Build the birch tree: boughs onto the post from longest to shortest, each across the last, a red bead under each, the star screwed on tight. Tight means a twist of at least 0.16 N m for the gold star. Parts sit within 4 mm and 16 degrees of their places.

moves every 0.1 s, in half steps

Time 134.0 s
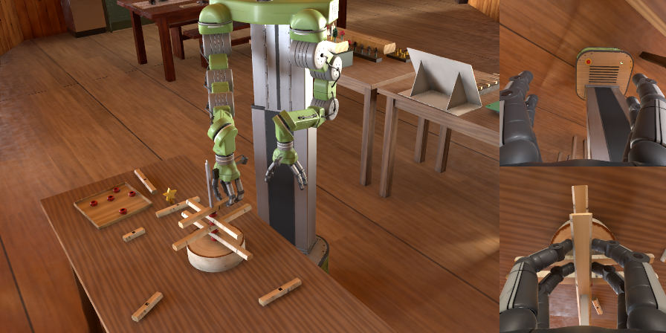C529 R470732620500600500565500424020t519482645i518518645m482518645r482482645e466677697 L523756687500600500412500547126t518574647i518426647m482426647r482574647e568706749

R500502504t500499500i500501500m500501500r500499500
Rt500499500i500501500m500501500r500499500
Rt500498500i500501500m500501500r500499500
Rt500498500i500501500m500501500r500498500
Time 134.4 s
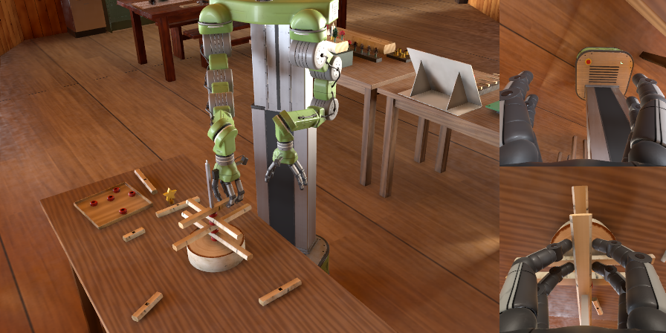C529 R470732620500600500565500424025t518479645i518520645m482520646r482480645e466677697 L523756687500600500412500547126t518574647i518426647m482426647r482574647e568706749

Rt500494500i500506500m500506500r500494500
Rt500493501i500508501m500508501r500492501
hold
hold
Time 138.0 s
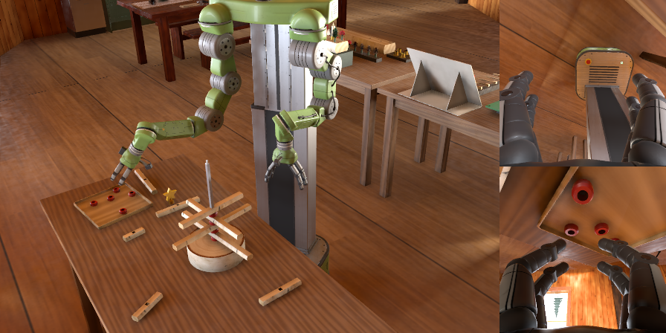C529 R351757714441580510483500401041t518471646i518529646m482529647r482471646e447715757 L523756688500600500412500547126t518574647i518426647m482426647r482574647e568706749

R435524549502514513500
R454518534502510508500
R471510521502508505500
R486502509500504504500
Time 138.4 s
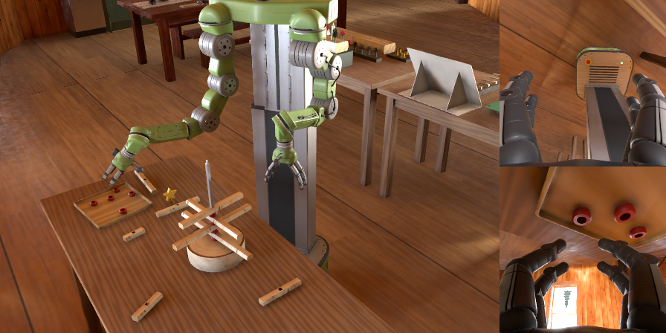C529 R342760720438577515476500403041t518471646i518529646m482529647r482471646e443715756 L523756688500600500412500547126t518574647i518426647m482426647r482574647e568706749

R498500504
hold
hold
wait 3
R503498499
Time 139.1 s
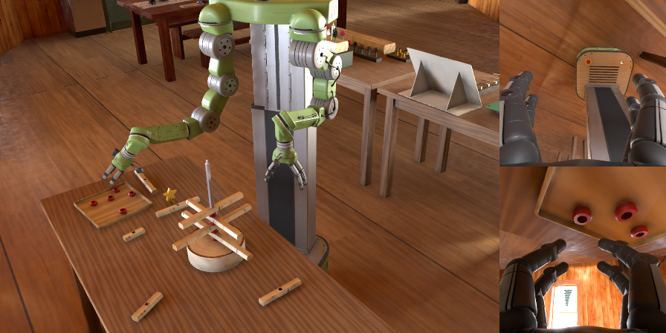C529 R342760721438577515476500403041t518471646i518529646m482529647r482471646e444716756 L523756688500600500412500547126t518574647i518426647m482426647r482574647e568706749

hold
R503498499
hold
hold
R500510500
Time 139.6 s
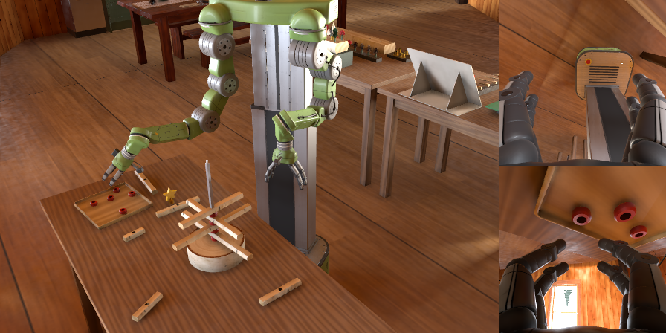C529 R342760720438577515476500403041t518471646i518529646m482529647r482471646e444716756 L523756688500600500412500547126t518574647i518426647m482426647r482574647e568706749

R499524502
R499540502
R502548501
R502542501
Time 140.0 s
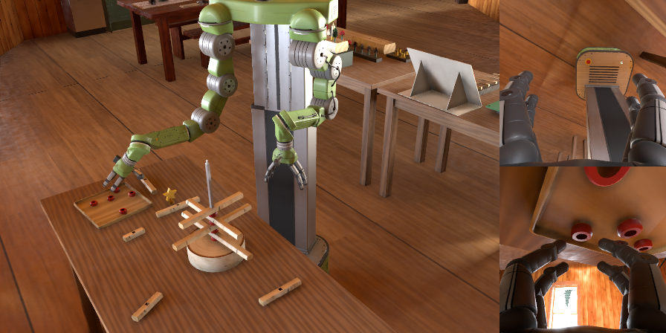C529 R342769720438577515476500403041t518471646i518529646m482529647r482471646e443716756 L523756688500600500412500547126t518574647i518426647m482426647r482574647e568706749

R502528501
hold
R504504502
hold
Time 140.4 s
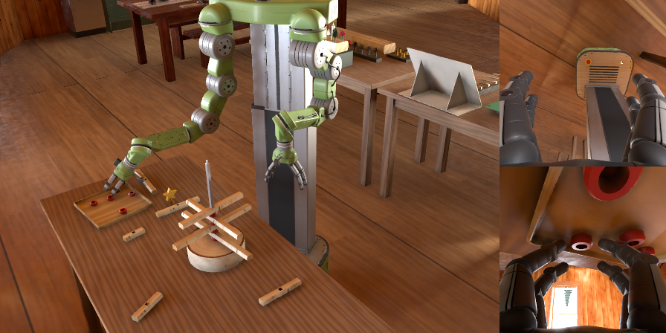C529 R342771720437577515476500403041t518471646i518529646m482529647r482471646e443717756 L523756688500600500412500547126t518574647i518426647m482426647r482574647e568706749

hold
Rt500504500i500496500m500495500r500505500
hold
Rt500505500m500495500
Rt500505500i500496500m500495500r500505500
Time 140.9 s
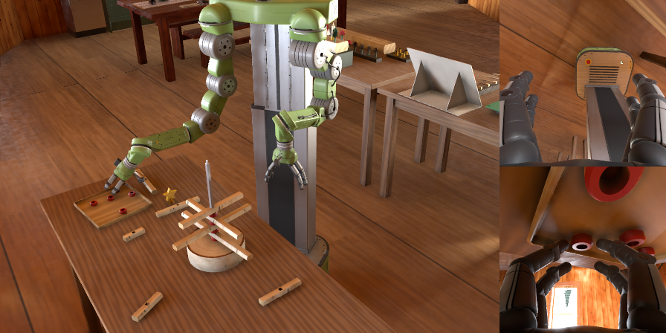C529 R342771720438577515476500403034t518475646i518526646m482524647r482476646e443717756 L523756688500600500412500547126t518574647i518426647m482426647r482574647e568706749

Ri500496500m500495500
Rt500504500i500496500r500504500
Rt500503500i500496500
Rt500504499i500494499m500494498r500506498
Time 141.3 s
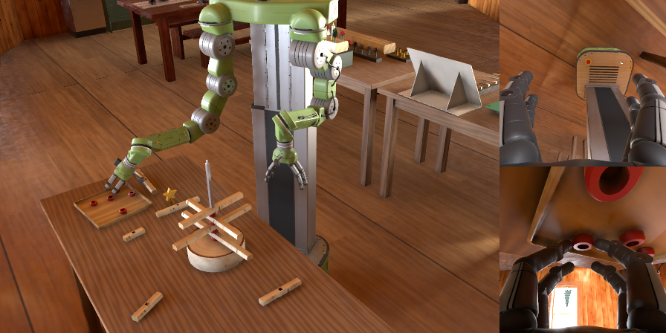C529 R342771720438577515476500403028t518479647i518523646m482520646r482480646e443717756 L523756688500600500412500547126t518574647i518426647m482426647r482574647e568706749

Rt500513496i500482494m500482493r500518494
Rt500518492i500474489m500474488r500525489
R499494502t500514494i500479491m500484493r500516493
R500482500t500511496i500483494m500496499r500504499
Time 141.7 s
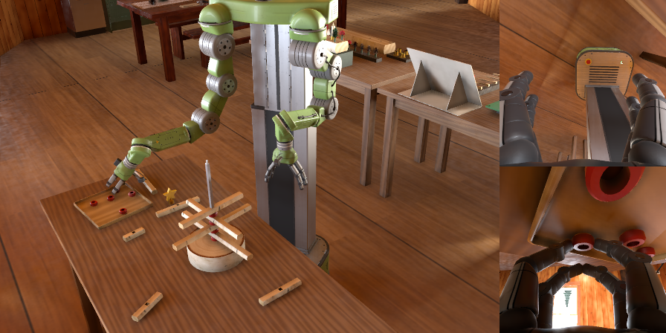C529 R342771720438577515476500403023t518481646i518521646m482505641r482494641e443717756 L523756688500600500412500547126t518574647i518426647m482426647r482574647e568706749

R506462494t500505499i500492498m500505503r500495503
R518442483502498501500t500500501i500500501m500512505r500488505
R533430468502494501500
R552428451500492500500
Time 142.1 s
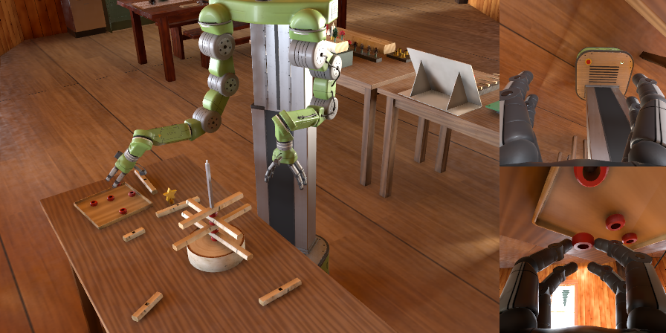C529 R346759716437576514479500402027t518480647i518523647m482515646r482483646e445716756 L523756688500600500412500547126t518574647i518426647m482426647r482574647e568706749

R563426438500492500500
R565426433500492500500
R565428435500492500500
R567428434500492500500
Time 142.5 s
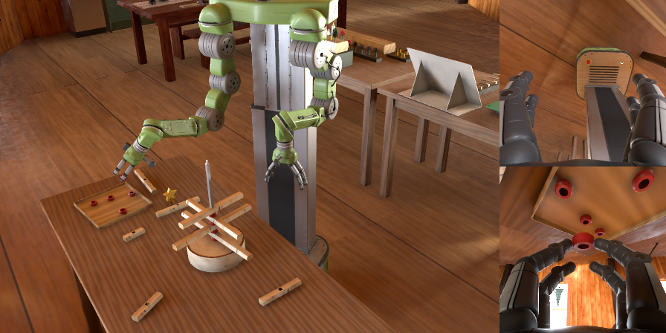C529 R360744702436576510485500401027t518480647i518523647m482517646r482482647e448714754 L523756688500600500412500547126t518574647i518426647m482426647r482574647e568706749

R566428436501492498500
R567426434501490498500
R565428433500490500500
R565428433500492500500
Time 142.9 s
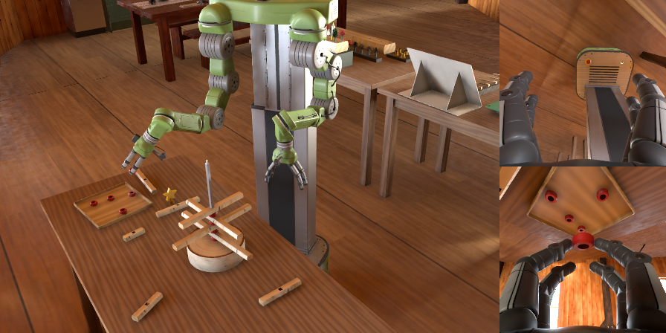C529 R373730688435576506491500400027t518480647i518523647m482517646r482482647e449710748 L523756688500600500412500547126t518574647i518426647m482426647r482574647e568706749

R565426435499492497500
R567426434499490497500
R567428434500490500500
R567426434500492500500
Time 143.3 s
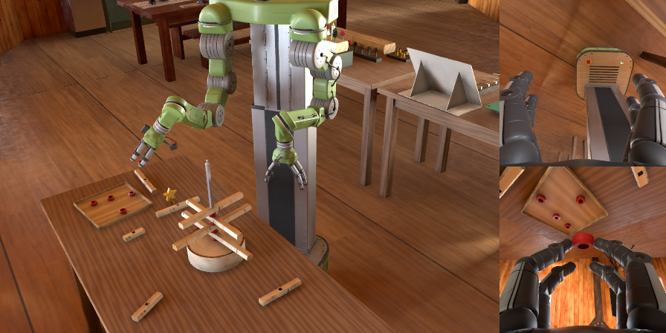C529 R387715675435576502498500400027t518480647i518523647m482517646r482482647e450704739 L523756688500600500412500547126t518574647i518426647m482426647r482574647e568706749

R566426436500492500500
R566426436500490500500
R565430437500490500500
R566430436499490497500
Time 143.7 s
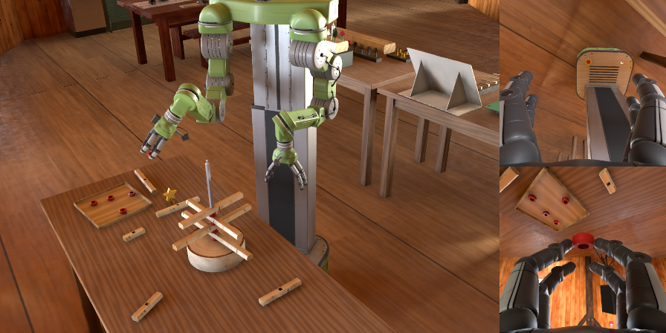C529 R401700661435576497504500400027t518480647i518523647m482517646r482482647e453694728 L523756688500600500412500547126t518574647i518426647m482426647r482574647e568706749

R566430436500492500500
R570432433500490500500
R571438431498490499500
R573442432498490499500
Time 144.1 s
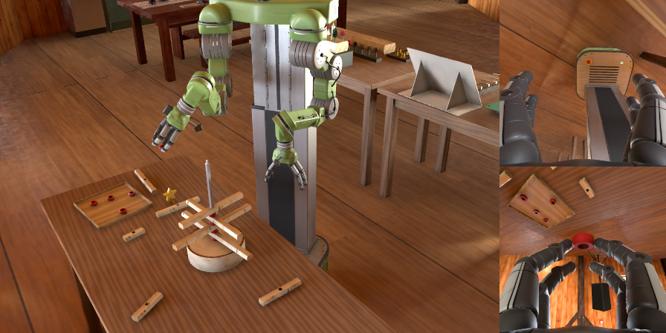C529 R415687646436576493510500401027t518480647i518523647m482517646r482482647e458682717 L523756687500600500412500547126t518574647i518426647m482426647r482574647e568706749

R574448431498490499500e532432454 Le500502500
R576454427498490499500
R576462425498490499500
R580468423498488499500
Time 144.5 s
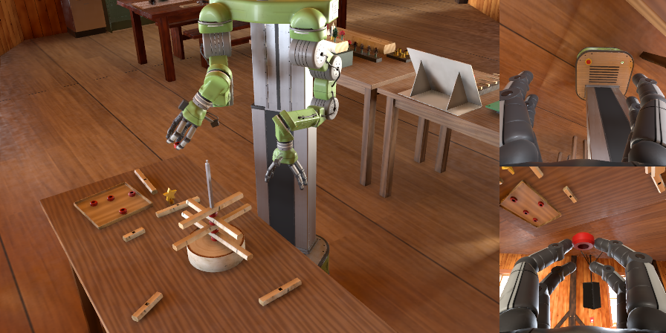C529 R431678630437577490517501401027t518480647i518523647m482517646r482482647e465669706 L523756688500600500412500547126t518574647i518426647m482426647r482574647e568706749

R580474423498488499500
R580482423498488499500
R576490427498490499500
R567496434497490501500
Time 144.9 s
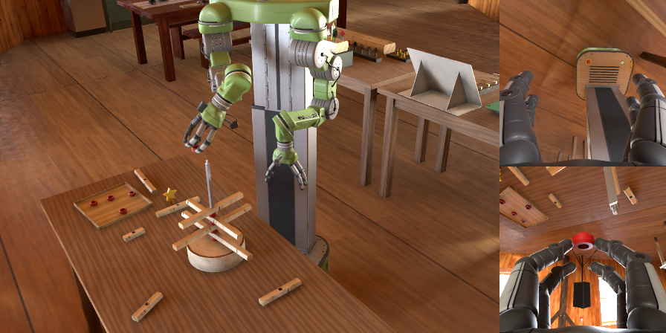C529 R447675614437577486523501403027t518480647i518523647m482517646r482482647e474657695 L523756687500600500412500547126t518574647i518426647m482426647r482574647e568706749

R553500449497492501500
R534502466496494498500
R516502483
R505502496
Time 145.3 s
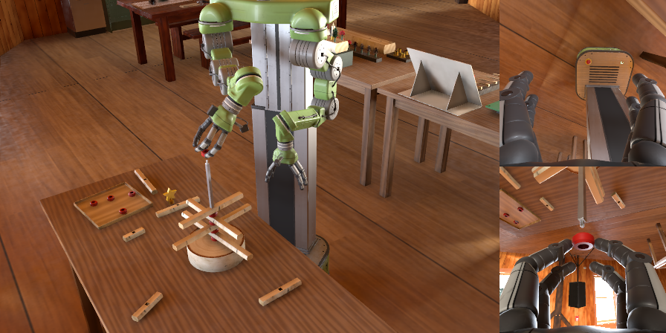C529 R454676608438577484526500403027t518480647i518523647m482517646r482482647e478651690 L523756687500600500412500547126t518574647i518426647m482426647r482574647e568706749

R499500502498498499500
hold
hold
hold
hold
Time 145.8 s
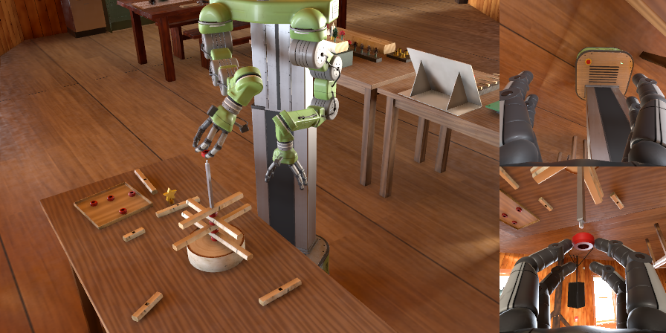C529 R454675607438577483526500404027t518480647i518523647m482517646r482482647e478651690 L523756687500600500412500547126t518574647i518426647m482426647r482574647e568706749

R497500505
hold
hold
hold
R497508505
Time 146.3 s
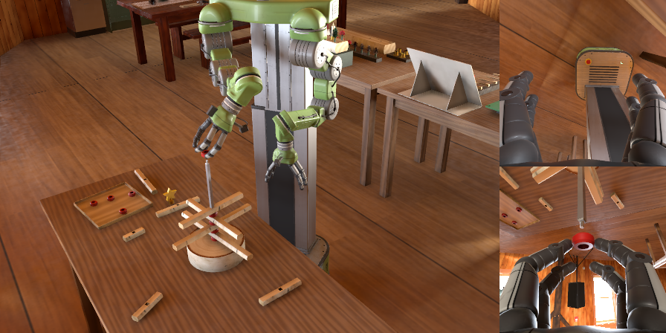C529 R454676608438577483526500404027t518480647i518523647m482517646r482482647e478652690 L523756687500600500412500547126t518574647i518426647m482426647r482574647e568706749

R497520505
R495526504
R498528504
R500530504
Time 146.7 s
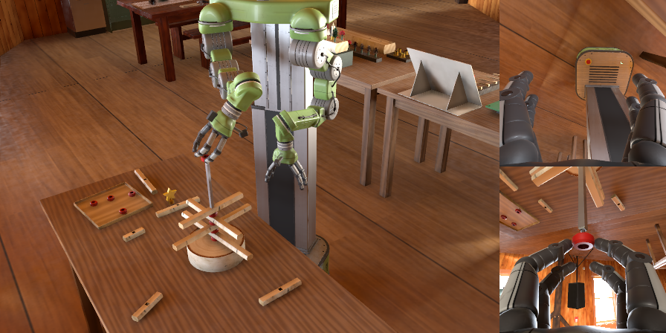C529 R453681608438577483526500404027t518480647i518523647m482517646r482482647e477656691 L523756687500600500412500547126t518574647i518426647m482426647r482574647e568706749

R500532504
R498542504
R498558504
R498582504
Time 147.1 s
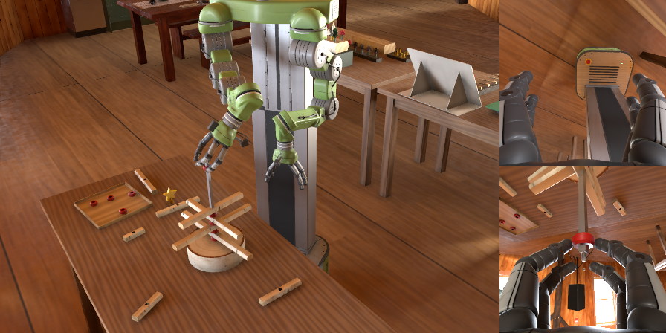C529 R453690608438577483526500404027t518480647i518523647m482517646r482482647e477661692 L523756687500600500412500547126t518574647i518426647m482426647r482574647e568706749

R498600504
R500610504
R500608504
R500596504
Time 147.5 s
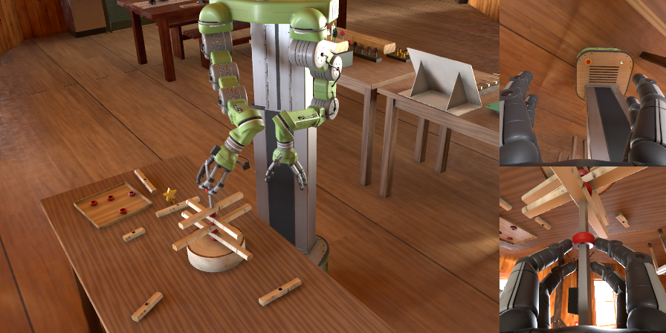C529 R453712608438577484526500403027t518480647i518523647m482517646r482482647e477671694 L523756687500600500412500547126t518574647i518426647m482426647r482574647e568706749

R499574502
R501550503
R501528503
R501514503
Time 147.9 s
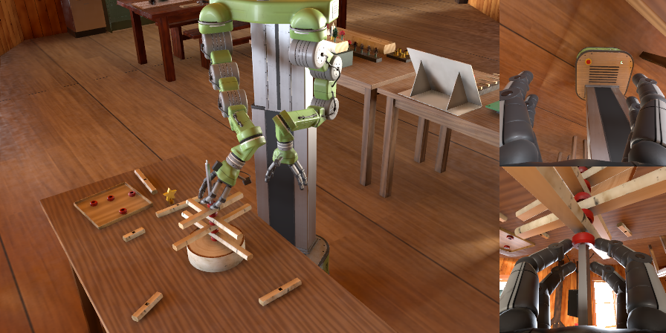C529 R453724608438577483526500403027t518480647i518523647m482517646r482482647e477674694 L523756687500600500412500547126t518574647i518426647m482426647r482574647e568706749

hold
R498498504
hold
hold
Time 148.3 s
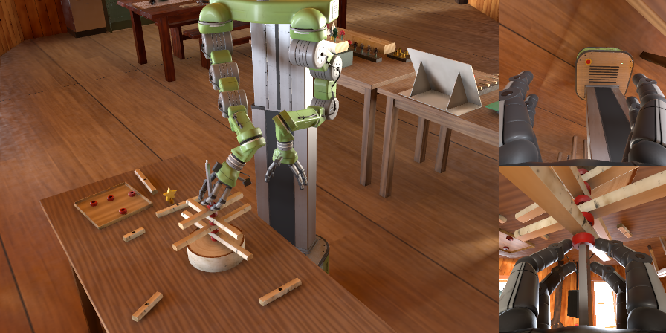C529 R453724608438577483526500404027t518480647i518523647m482517646r482482647e477675695 L523756687500600500412500547126t518574647i518426647m482426647r482574647e568706749

Rt500501500
Rt500501500i500499500
R499500502t500499500i500501500
Rt500498500i500502500m500502500r500498500
Rt500498500i500503500m500503500r500497500
Rt500497500i500503500m500504500r500496500
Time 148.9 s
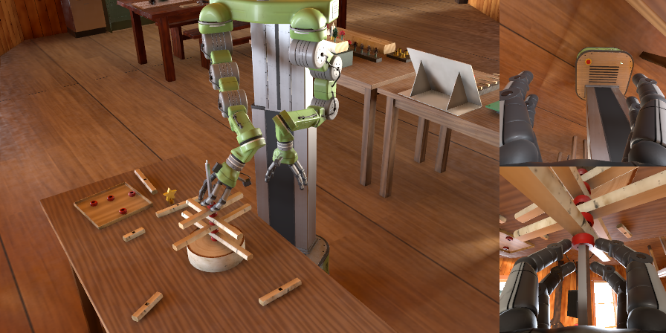C529 R453725608438577483526500404030t518478647i518524647m482518646r482480647e477674694 L523756687500600500412500547126t518574647i518426647m482426647r482574647e568706749

Rt500494499i500506499m500508500r500492500
Ri500503499m500508500
Ri500501500
Rt500499500i500499500
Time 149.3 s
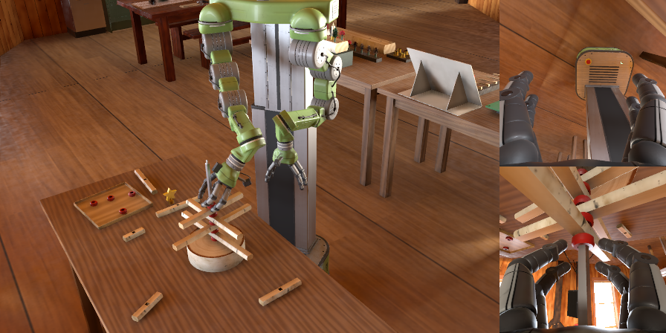C529 R453725608438577483526500404040t518473646i518528647m482526646r482473647e477674694 L523756687500600500412500547126t518574647i518426647m482426647r482574647e568706749

R500498504
R508494506
R521488511
R542478516
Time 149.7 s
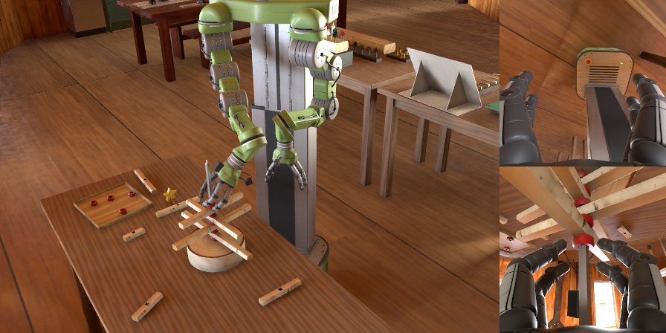C529 R455724608438577483527500404039t518472646i518528647m482527646r482473647e478675695 L523756687500600500412500547126t518574647i518426647m482426647r482574647e568706749

R557470524
R554466547501492498500
R535470574503484495500
R501484596505476491500
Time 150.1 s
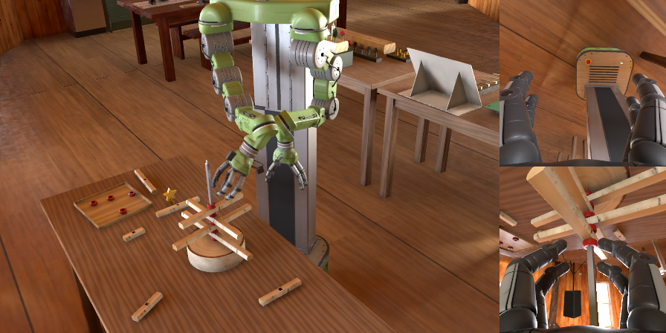C529 R466718617441578479532500405039t518472646i518528647m482528646r482472647e481684703 L523757687500600500412500547126t518574647i518426647m482426647r482574647e568706749

R471498605506472489500
R452510610507470490500
R449512609507470490500
R448514606509468491500
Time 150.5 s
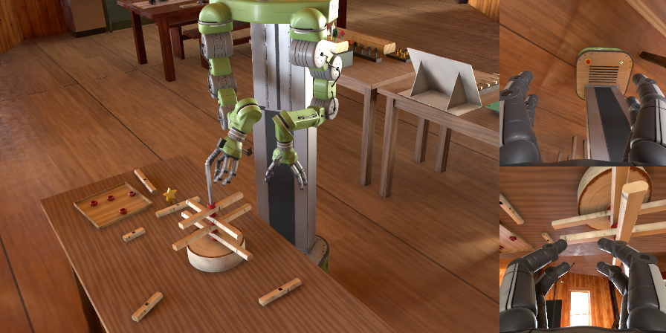C529 R459719638453583470552499415039t518472646i518528647m482528646r482472647e472701724 L523756688500600500412500547126t518574647i518426647m482426647r482574647e568706749

R445516602509468491500
R442520600511468492500
R437522600511468492500
R435526597512468491500
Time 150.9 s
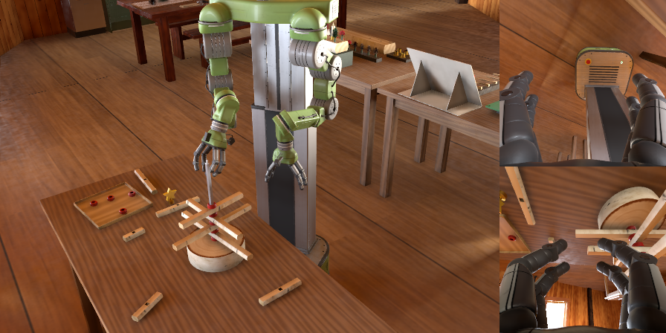C529 R448723659466587465571500430039t518472646i518528647m482528646r482472647e464710745 L523756688500600500412500547126t518574647i518426647m482426647r482574647e568706749

R432528593511468492500
R430530592513468493500
R429532589513468493500
R428534584512468495500
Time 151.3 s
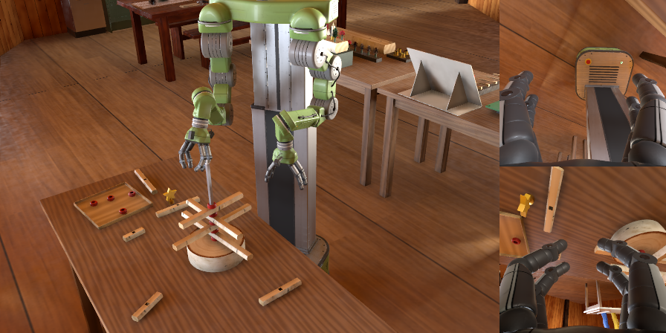C529 R434729677480592466586499448039t518472646i518528647m482528646r482472647e460713762 L523756688500600500412500547126t518574647i518426647m482426647r482574647e568706749

R425536580512468495500
R425536580514468496500
R424536577513470498500
R425536576513470498500
